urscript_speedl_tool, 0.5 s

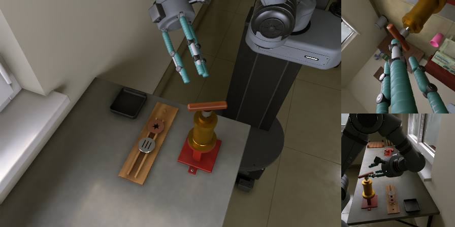R 68 537 518, 35 47 -81, -19 88 43, 46. Base. Camera 826, 0 81 59, 100 -1 0

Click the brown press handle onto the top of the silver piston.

halt
